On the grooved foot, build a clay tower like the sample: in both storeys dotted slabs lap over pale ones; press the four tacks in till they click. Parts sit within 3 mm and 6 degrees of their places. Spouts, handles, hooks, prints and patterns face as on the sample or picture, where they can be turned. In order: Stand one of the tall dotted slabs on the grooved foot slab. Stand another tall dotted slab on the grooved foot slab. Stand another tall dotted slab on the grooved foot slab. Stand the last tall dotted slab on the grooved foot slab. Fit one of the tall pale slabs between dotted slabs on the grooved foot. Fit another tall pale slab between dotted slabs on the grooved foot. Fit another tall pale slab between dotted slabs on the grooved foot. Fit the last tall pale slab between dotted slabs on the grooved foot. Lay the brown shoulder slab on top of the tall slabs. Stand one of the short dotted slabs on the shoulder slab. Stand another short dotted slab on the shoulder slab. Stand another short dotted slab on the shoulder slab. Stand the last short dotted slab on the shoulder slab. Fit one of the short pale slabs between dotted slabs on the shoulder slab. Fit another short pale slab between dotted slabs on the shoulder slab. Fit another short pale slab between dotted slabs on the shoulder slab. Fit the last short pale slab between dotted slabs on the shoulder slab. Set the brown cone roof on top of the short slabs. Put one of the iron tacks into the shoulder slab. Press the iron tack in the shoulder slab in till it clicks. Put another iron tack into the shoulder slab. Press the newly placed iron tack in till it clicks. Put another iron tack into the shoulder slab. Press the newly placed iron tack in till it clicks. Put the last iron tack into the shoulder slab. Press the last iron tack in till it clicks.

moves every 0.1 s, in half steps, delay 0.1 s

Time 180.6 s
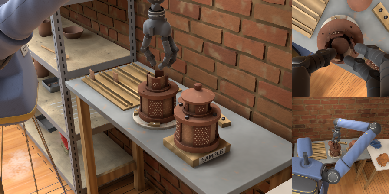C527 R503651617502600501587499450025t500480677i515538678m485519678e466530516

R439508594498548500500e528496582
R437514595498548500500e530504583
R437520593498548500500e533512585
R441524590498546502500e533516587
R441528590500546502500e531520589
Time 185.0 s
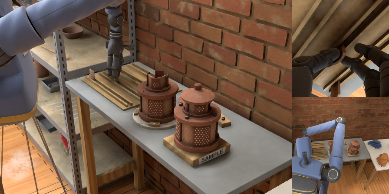C527 R456697693495600496471495404014t500488676i515538678m485511676e490562603

Rt500504499
Rt500505499m500496499
hold
Rt500504500m500495499
Rt500503500m500494498
R498494502t500501499m500496498
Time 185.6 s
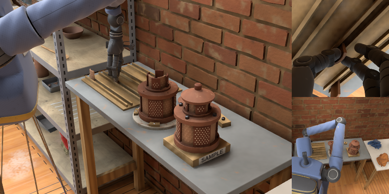C527 R456697693495600496471495404012t500490677i515538678m485511677e490562603

R498468500500502500500t500500499
R502438496500506500500t500499499m500496498
R508426483500520498500m500496498
R519432468498536498500e499466446
R530436455498552500500t500502498e505474427
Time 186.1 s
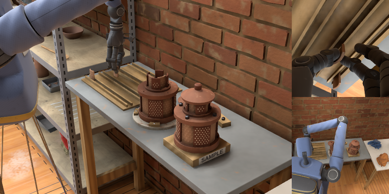C527 R458685690495600497461495408013t500488676i515538678m485509676e488556598

R537436446498564500500e508480415
R540438440496570500500e507486411
R538442440496570500500e505490413
R540444442496570500500e503492413
R540448442496570500500e498488416
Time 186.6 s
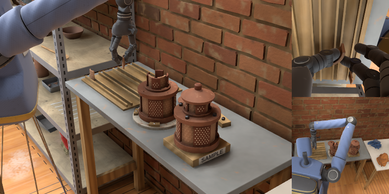C527 R468669675494600499416494446013t500488675i515538678m485509676e489550575

R538452440496572502500e482464419
R538454440496570502500e478464422
R538452440496572500500e484480419
R540456440496572502500e492502416
R540458442498570502500e480486422
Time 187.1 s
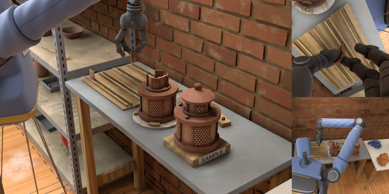C527 R479656658492600501401492510013t500488675i515538678m485509676e486544552

R540462442498570502500e470472425
R536462442498570502500e475482426
R538462440498572502500e482502421
R540466440498570502500e482508423
R540472440498570502500e469488431
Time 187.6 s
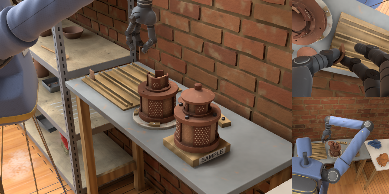C527 R491646640492599507432490573013t500488675i515538678m485509676e478541527

R538474440500572502500e467486433
R536474442500570502500e475502430
R538482440500570502500e483520431
R538490440500570502500e486526435
R533504447500562500500e490530443
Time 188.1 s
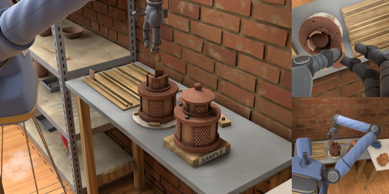C527 R501641625495599512485488598013t500488675i515538678m485509676e472540513

R528516457500552500500e495530452
R518526474500536500500
R509530487500520500500
R502520496500508500500
hold
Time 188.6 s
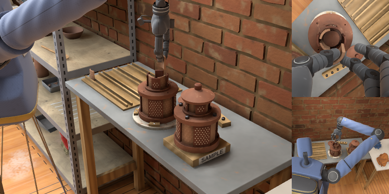C527 R507647616499599513520487597013t500488675i515538678m485509676e471547502

hold
R496498502
hold
hold
R498512502502504500500
